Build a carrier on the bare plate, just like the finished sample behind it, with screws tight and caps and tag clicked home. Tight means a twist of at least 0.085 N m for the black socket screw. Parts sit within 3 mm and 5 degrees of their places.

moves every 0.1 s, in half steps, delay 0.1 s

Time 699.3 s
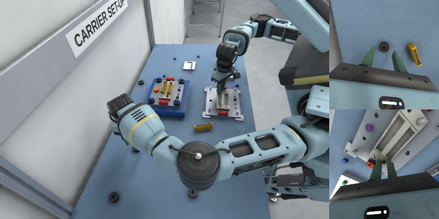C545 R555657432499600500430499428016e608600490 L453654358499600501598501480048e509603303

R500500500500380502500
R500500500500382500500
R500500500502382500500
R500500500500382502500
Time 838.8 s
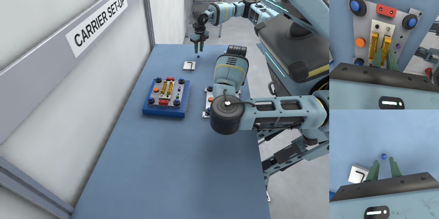C545 R541655533499600501587500550030e617598549 L561652418499600500598501480015e536605345

L500510500
L500512498
L500512498
L500512500502500500500
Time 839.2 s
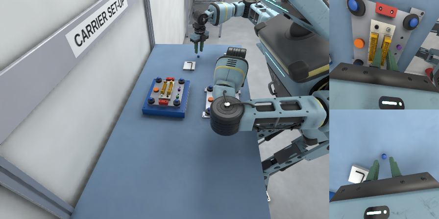C545 R541655533499600501587500550030e617598549 L561654418499600500598501480015e536607345

L500512500
hold
hold
L500502500500500498515
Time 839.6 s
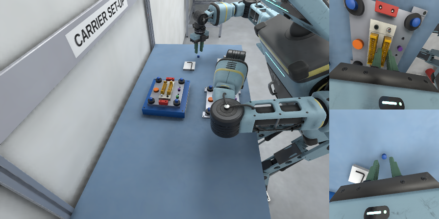C545 R541655533499600501587500550030e617598549 L561656418499600501598501480015e536608345

L500502500500500498506
L500500500500500500500
hold
hold
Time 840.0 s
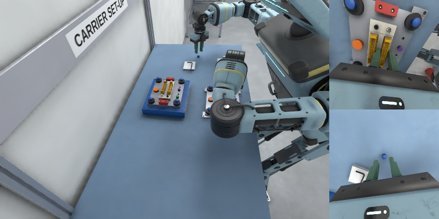C545 R541655533499600501587500550030e617598549 L560656418500600500598500480021e536608345

R500508502 L500498502
R500516502 L500496500
R500524500 L500490500
R500528500 L500484500
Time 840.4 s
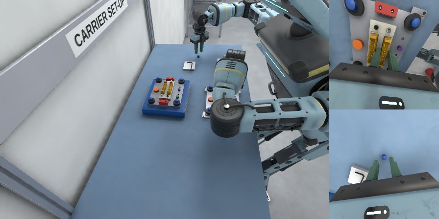C545 R541657533499600501587500550030e617599549 L561656418500600501598501480021e536608345

R500528500 L500482500
R500522500 L500482500
R500516500 L500484500
R500510500 L500490500
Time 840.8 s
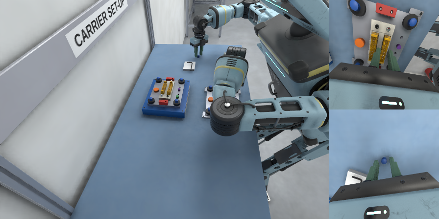C545 R541663533499600501587500550030e616599549 L561652418500600501598501480021e536606345

hold
L500498500
hold
hold
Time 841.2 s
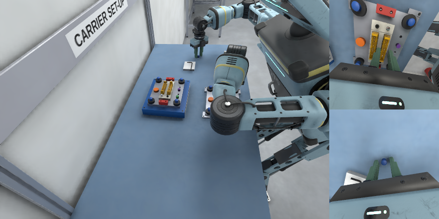C545 R541664533499600501587500550030e616599549 L561650418500600501598501480021e536605345

R498500500500500500470
hold
R500500500
hold
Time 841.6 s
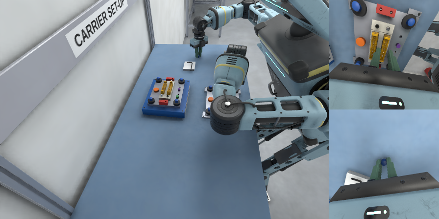C545 R540664533499600501587500550015e616599549 L561650418500600501598501480021e536605345

L498500500
R500492500 L489496496
R500482500 L477490488
R498472488 L452488475
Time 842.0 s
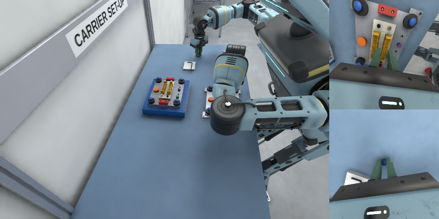C545 R540663533499600501587500550015e616599549 L559650417500600500598501480021e536605345

R497466474 L428488463e500486447
R493464444 L414490456
R490464418 L410494454
R491468404 L409500452
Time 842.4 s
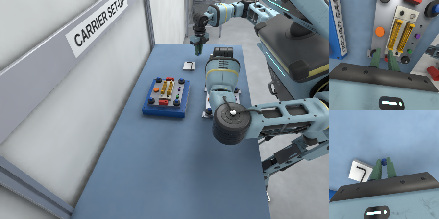C545 R539655525499600501587500550015e614598549 L543647410500600501598500480021e535603334

R493472400 L409502452
R496476397 L408502455
R498478396e437490488 L408500455e502500481
R501482398 L407502453e505490473
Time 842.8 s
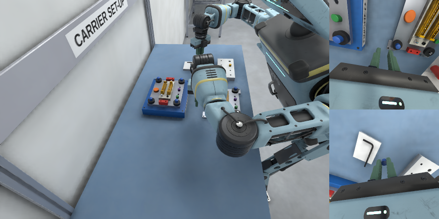C545 R538649503499600501587500550015e603598548 L523647400500600501598500480021e537603325

R503484400 L412502454
R507490399 L423500460
R509492400 L441502469
R513494400 L459502479
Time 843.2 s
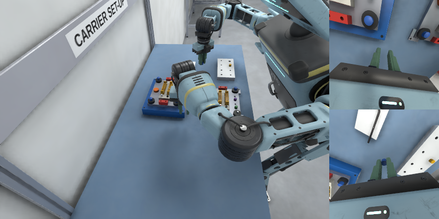C545 R539646481499600501587500550015e588595544 L505648391500600501598500480021e537602321

R513498402e423486458 L478502490
R516500403 L491500498
R520498402
R524500402
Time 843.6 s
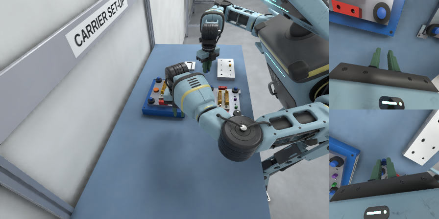C545 R542646459499600501587500550015e570593534 L501648389499600501598501480021e537602321

R524500404
R526500403e429484418
R530500404
R532500404
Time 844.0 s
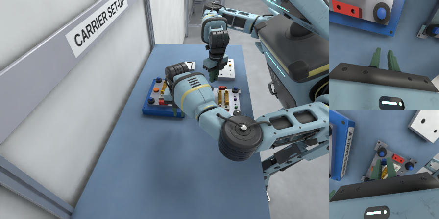C545 R548646438499600500587500550015e553591518 L501648389499600500598501480021e537601321

R534502404
R539502405
R541506406e461494393
R545512406e468498388
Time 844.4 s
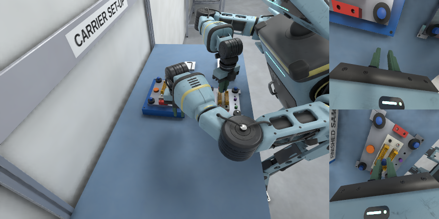C545 R556646417499600500587500550015e541590496 L501648389499600500598501480021e538601321

R547518407e476502388
R540524423
R531530441
R521524461
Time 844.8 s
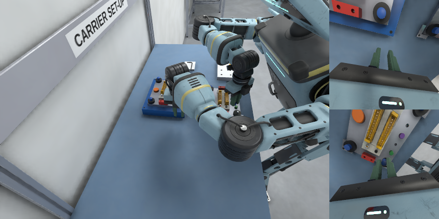C545 R565651399499600500587500550015e535590472 L501648389499600500598501480021e537601321

R512514479
R504506491
R502502498
hold
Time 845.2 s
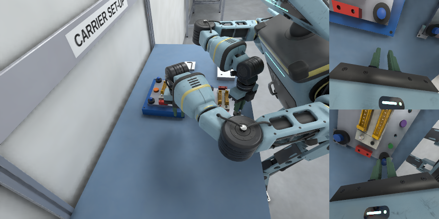C545 R568653395500600500587501550015e535592465 L501648389499600500598501480021e537601321

hold
R500502500
R500506500
R502508500
R502510502
R500512502
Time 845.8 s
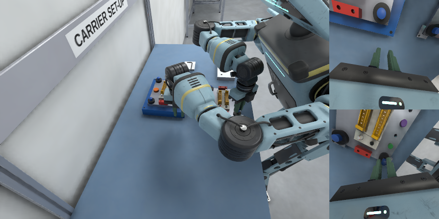C545 R568655395500600500587501550015e535593465 L501648389499600500598501480021e537602321

R498512500
R500512500
R500512500
R500510500
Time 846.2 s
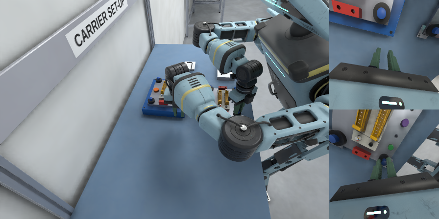C545 R568657395500600500587501550015e535595465 L501648389499600500598501480021e537602321

R500514500
hold
hold
R500506500
R500498500
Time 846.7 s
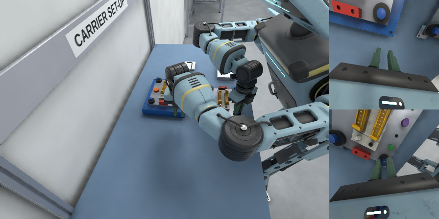C545 R568657395499600499587501550015e535595465 L501648389499600500598501480021e537602321

hold
hold
hold
hold
R500498500500500500530
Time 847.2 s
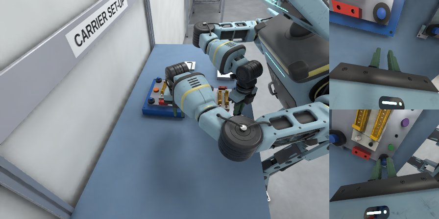C545 R568657395500600500587501550015e535595464 L501648389499600500598501480021e537602321

hold
hold
hold
hold
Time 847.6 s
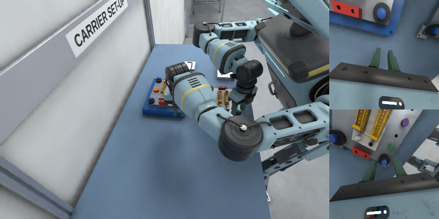C545 R568657395500600499587501550045e535595465 L501648389499600500598501480021e537601321

hold
R495490505
R489474514
R479458530
R467444551
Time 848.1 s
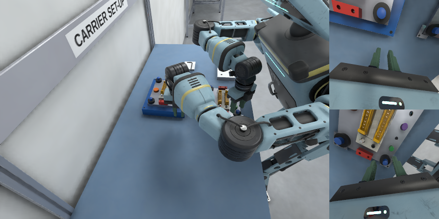C545 R566653397499600499587501550045e535593467 L501648389499600501598501480021e537602321

R458438565
R456436570
R459440573e525468587
R462446575e529474586
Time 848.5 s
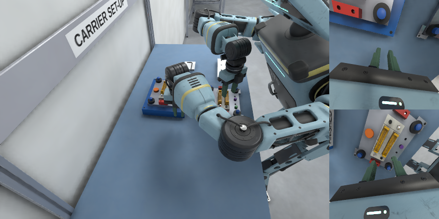C545 R557640411499600499587501550045e537587484 L501648389499600501598501480021e537602321

R464454574e535482585
R470462575
R472466575
R474472576
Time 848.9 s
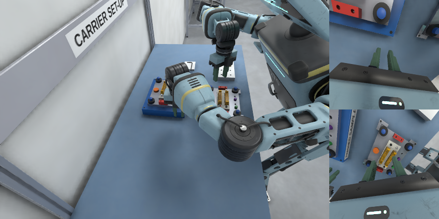C545 R550630427499600499587501550045e545583503 L501648389499600501598501480021e537602321

R478478578
R481484579
R483490581e554508567
R487494580e557508564
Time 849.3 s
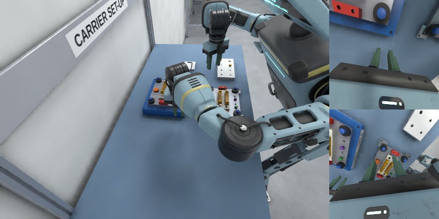C545 R545626444499600499587501550045e555584518 L501648389499600501598501480021e537602320

R491498581e561512562
R494500583e564514557
R496500582
R500500582
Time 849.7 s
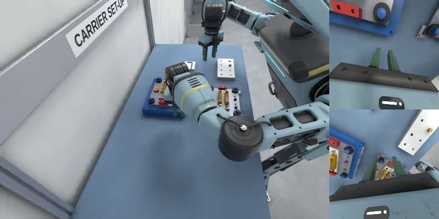C545 R543625462499600500587501550045e568587532 L501648389499600501598501480021e537601321

R502500575
R502500561
R502500542
R501500524
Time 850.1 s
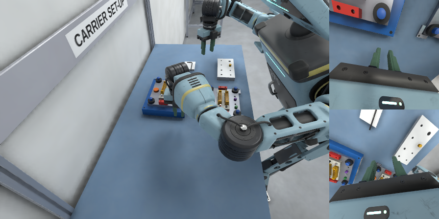C545 R544625477499600500587501550045e582590541 L501648389499600501598501480021e537601321

R500500512
hold
hold
hold
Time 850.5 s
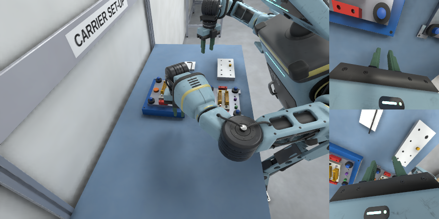C545 R544625479499600500587501550045e585591542 L501648389499600501598501480021e537601321

hold
hold
hold
hold
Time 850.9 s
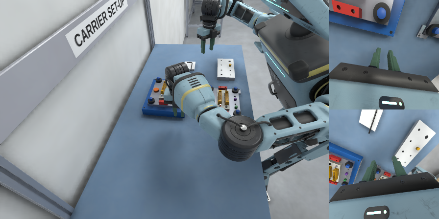C545 R544625479499600500587501550045e585591542 L501648389499600500598501480021e537601321

hold
hold
hold
hold
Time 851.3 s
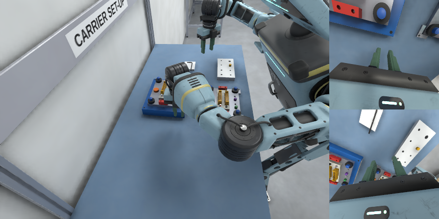C545 R544625479499600500587501550045e585591542 L501648389499600500598501480021e537601321

done
